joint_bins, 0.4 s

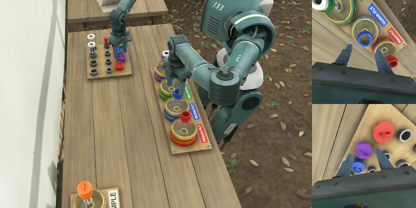R joints 93 41 -118 90 -89 63 -85, 493 -235 61, 1 -1 -100, 73 68 0, 58. L joints 100 57 -104 138 -91 82 -70, 302 189 178, 1 0 -100, -49 87 0, 59. Torso joints 445. Base. Camera 541 1125 1053, -12 -69 -71, -99 17 0

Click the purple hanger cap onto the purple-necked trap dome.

120 124 124 122 125 118 129 134 128 128 128 128 128 128 128 137 128 128 128 128
